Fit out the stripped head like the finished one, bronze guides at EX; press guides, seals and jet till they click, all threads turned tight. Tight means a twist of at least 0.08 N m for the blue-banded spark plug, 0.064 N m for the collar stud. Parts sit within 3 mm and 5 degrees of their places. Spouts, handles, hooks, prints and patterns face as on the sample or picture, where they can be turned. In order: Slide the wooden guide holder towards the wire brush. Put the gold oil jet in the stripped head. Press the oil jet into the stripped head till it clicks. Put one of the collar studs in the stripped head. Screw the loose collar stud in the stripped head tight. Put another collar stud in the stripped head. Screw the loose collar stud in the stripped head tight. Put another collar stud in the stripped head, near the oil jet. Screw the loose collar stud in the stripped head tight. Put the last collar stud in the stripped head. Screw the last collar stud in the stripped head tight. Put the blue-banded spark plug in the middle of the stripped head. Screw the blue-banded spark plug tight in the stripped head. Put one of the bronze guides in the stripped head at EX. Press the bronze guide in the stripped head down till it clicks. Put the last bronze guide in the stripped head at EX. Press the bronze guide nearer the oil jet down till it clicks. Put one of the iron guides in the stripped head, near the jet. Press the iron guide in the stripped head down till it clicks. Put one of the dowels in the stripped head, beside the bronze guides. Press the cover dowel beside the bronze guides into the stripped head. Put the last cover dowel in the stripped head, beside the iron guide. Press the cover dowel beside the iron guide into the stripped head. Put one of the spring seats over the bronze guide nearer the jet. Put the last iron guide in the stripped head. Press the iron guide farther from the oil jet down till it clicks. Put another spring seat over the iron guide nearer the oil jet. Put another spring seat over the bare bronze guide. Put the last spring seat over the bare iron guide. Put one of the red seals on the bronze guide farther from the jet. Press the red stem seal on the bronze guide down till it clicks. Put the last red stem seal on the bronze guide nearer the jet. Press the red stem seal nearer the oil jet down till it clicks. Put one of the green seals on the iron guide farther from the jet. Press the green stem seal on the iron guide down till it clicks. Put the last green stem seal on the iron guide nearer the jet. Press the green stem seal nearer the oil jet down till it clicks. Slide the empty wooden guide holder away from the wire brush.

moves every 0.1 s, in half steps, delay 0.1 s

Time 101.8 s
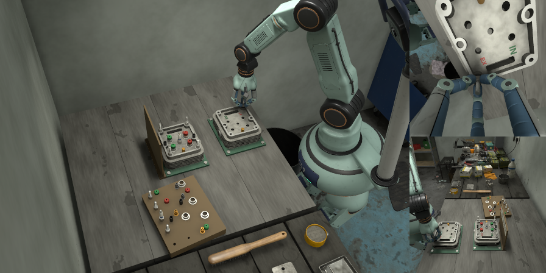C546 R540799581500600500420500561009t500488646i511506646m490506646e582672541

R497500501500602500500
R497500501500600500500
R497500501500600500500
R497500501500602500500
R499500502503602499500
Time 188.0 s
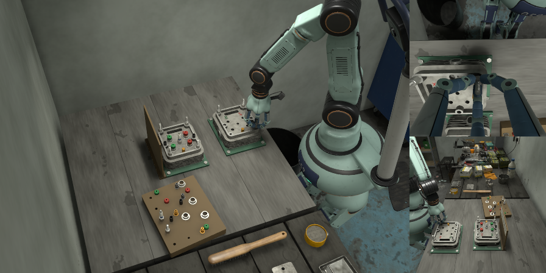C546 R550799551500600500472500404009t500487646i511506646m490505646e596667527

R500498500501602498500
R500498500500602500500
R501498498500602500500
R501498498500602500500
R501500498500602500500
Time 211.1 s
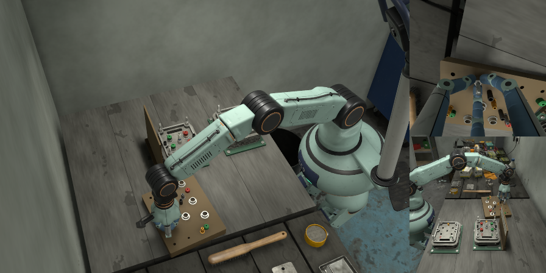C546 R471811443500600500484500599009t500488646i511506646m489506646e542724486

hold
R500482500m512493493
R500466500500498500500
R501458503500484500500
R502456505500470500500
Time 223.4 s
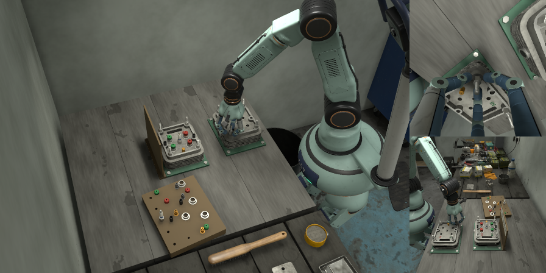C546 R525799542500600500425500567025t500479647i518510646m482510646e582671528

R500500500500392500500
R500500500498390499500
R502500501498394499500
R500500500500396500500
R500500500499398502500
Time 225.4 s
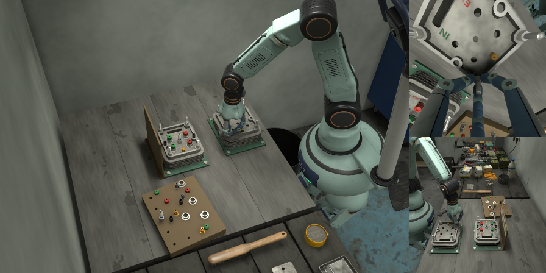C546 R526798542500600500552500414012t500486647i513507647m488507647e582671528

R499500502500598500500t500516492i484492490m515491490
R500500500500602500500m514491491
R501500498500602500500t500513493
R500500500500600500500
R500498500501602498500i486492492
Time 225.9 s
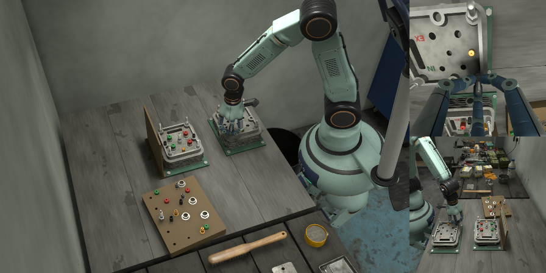C546 R526799542500600500467500406009t500488646i512507645m490506646e582671528

R499498497501602498500
R499500497500600500500
R498500499500600500500
R498498499500602500500
R498498499502602501500
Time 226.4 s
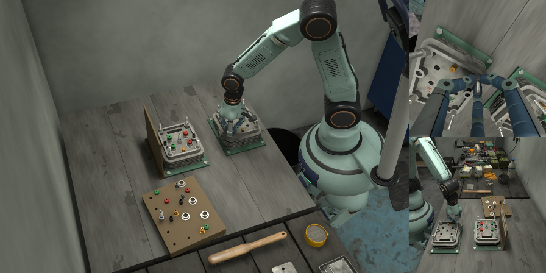C546 R526799542500600500404500473009t500488646i511506645m489506646e581672528

R498500499502602501500
R498500499500602500500
R498498499500600500500
R498500499500602500500i487491492
R498500499500602500500
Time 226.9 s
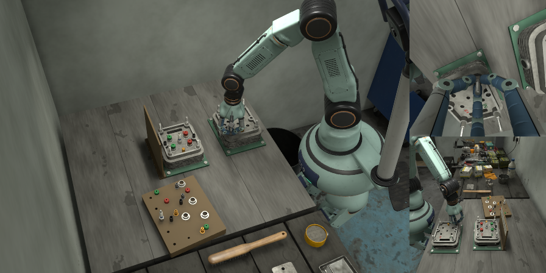C546 R526799542500600500423500564009t500488646i511507645m489506646e581672528

R498498499500600500500
R498500499502602501500
R498500499502602501500
R498498499500600500500
R497500501500602500500
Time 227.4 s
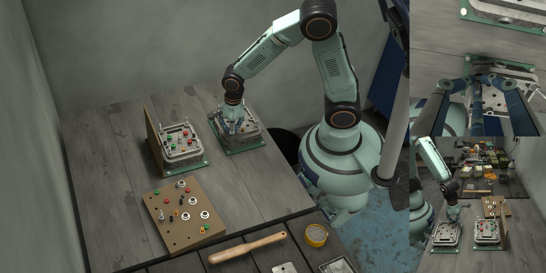C546 R526799542500600500509500600009t500488646i511507645m489506646e582671528

R497500501501602498500
R498500499501600498500
R498500499502602501500i488490492
R500500500502600501500t500510495i491492494m511493493
R499500502500582500500t500503499i497497498m504497498
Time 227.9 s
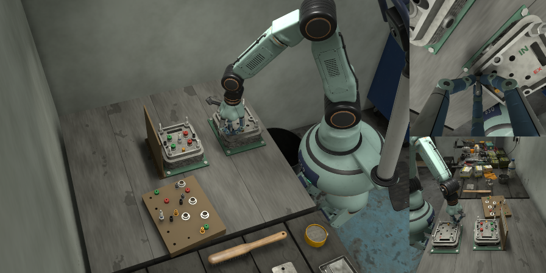C546 R526799542500600500587500549009t500488646i511507645m489506646e581672528

R499500502500560500500t500499500i501501500m499500500
R500500500500532500500t500497500i502502500m497501500
R500500500t500495500i504502500m496502500
Rt500493500i506503500m494503500
Ri504502501
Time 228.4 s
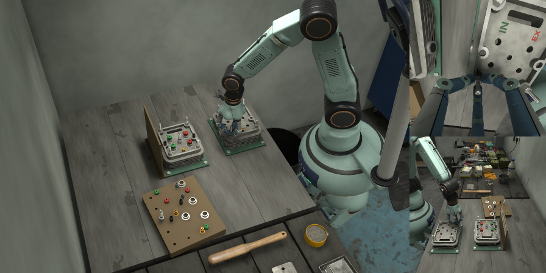C546 R526799542500600500600500504015t500485646i514508646m487508646e582671528

Rt500497500m497502500
R500500500500490500500
R500500500500454500500
R500500500500416500500
R500500500500402500500
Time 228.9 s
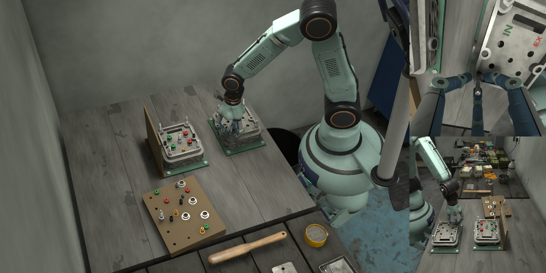C546 R526799542500600500598500520025t500480646i518510647m482510646e581671528

R500500500500400500500
R500500500500398500500
R500500500500398500500
R500500500497398501500
R500500500497398501500
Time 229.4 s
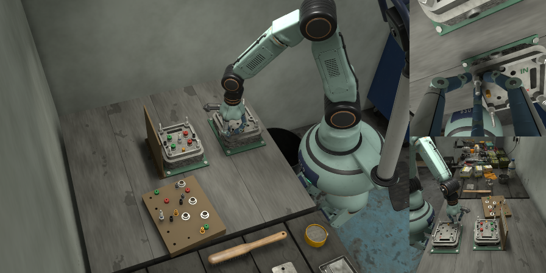C546 R526799542500600500541500591025t500480646i518510647m482510646e581672528

R500500500500400500500
R500500500500398500500
R500500500500398500500
R500500500500398500500
R500500500498398499500
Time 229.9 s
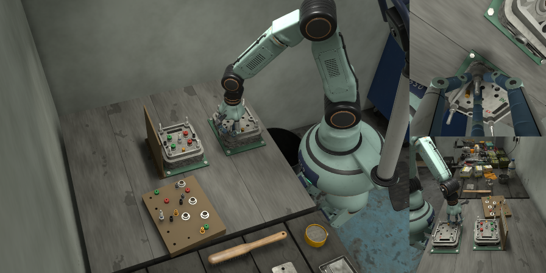C546 R526799542500600500448500585025t500480646i518510647m482510646e581672528

R500500500498400499500
R500500500499400502500
R500500500499400502500
R500500500500398500500
R500500500500398500500
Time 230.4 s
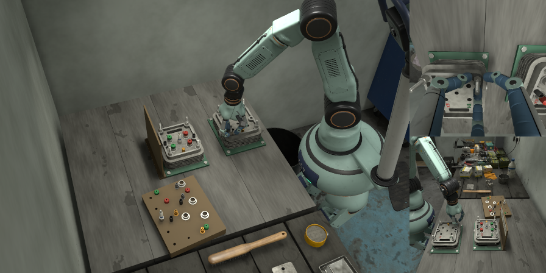C546 R526799542500600500400500506025t500480646i518510647m482510646e582671528

R500500500500398500500
R500500500500400500500
R500500500500400500500
R500500500498400499500
R500500500498398499500
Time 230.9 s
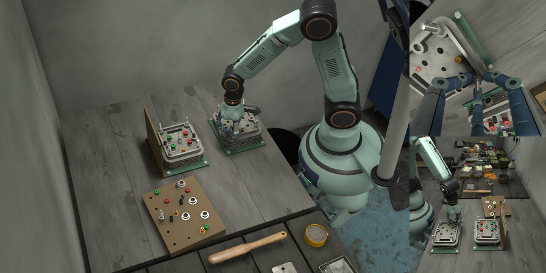C546 R526799542500600500439500421025t500480646i518510647m482510646e581671528

R500500500500398500500
R500500500500400500500
R500500500499404502500t500505500i496498500m503498500
R500500500499420502500
R500500500500442500500t500505500i495498500m503498500
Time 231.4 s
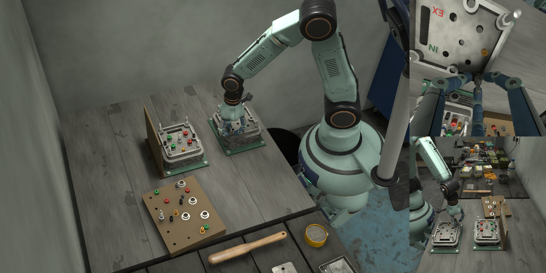C546 R526799542500600500529500404024t500480646i517510647m483510646e581672528

R500500500500470500500t500505500i495497500m504498500
Rt500505500i495497500
Rt500505500i499499500m504498500
R500500500500500500500t500499499m504498500
Rt500499499m504498500
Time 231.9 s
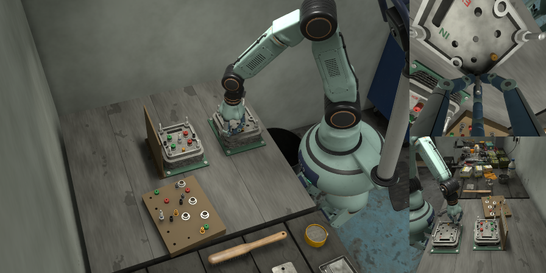C546 R526799542500600500553500415012t500487647i512508648m487507646e582671528

R500500500500510500500t500506498i493496497m504498498
R500500500500548500500t500511496i487492493m509494494
R500500500500584500500t500512495i486492492m511494493
R500500500501598498500i486492492m511493493
R500500500501602498500t500512494i485491491m512493492
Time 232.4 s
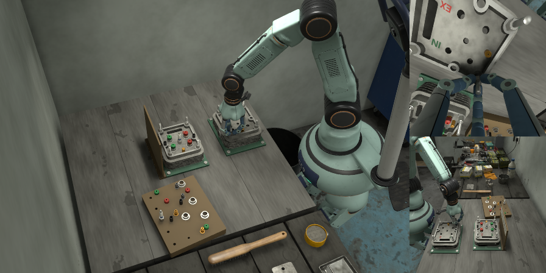C546 R526799542500600500522500403010t500488647i512507647m489506646e582671528

R500500500500600500500t500513493i483490490m514492491
R500500500500600500500t500514493
R501500498500602500500i483490489
R499500497501602498500
R498500499501600498500
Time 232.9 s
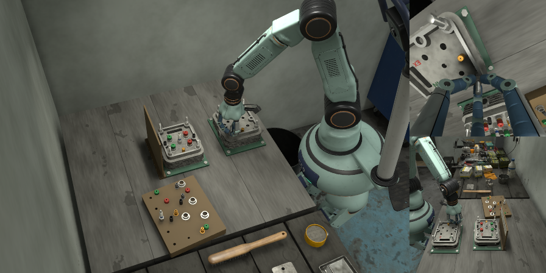C546 R526799542500600500432500426009t500488647i511507647m489506646e581672528

R498500499502602501500
R498500499502602501500
R498500499500602500500
R498500499500602500500
R498500499500602500500
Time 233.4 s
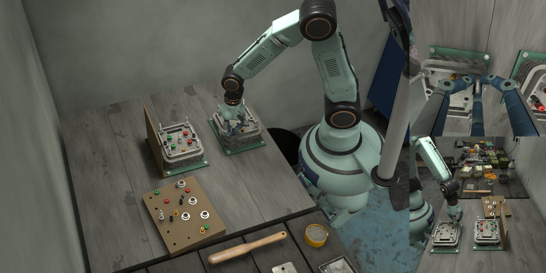C546 R526799542500600500401500514009t500488647i511507646m489506646e581672528

R498500499500600500500
R498500499502600501500
R498500499502600501500
R498500499500600500500
R497500501500602500500i485489491m516493491
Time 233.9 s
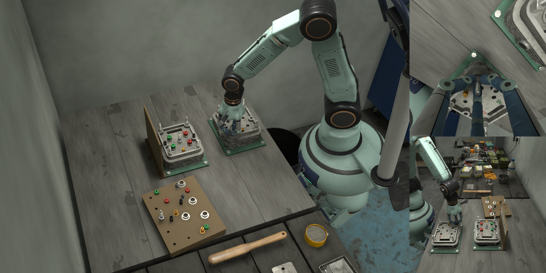C546 R526799542500600500455500589009t500488647i510507646m489506646e581672528

R497500501500602500500
R500500500500600500500
R500500500503602499500t499514492i485489490
R499500502503602499500
R499500502500600500500
